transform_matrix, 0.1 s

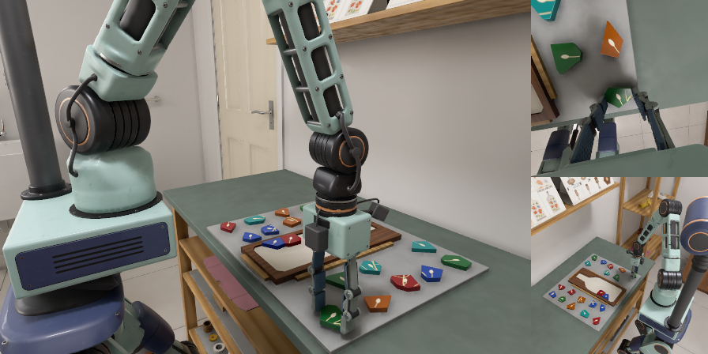R 323 -233 43, 0 0 -100, 8 -100 0, 57. Base. Camera -7 -606 419, 46 84 -27, 87 -49 -3
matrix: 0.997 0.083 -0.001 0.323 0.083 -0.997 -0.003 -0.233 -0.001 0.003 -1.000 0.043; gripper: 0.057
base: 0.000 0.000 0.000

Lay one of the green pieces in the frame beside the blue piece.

matrix: 0.994 0.109 -0.001 0.323 0.109 -0.994 -0.003 -0.226 -0.001 0.003 -1.000 0.057; gripper: 0.051
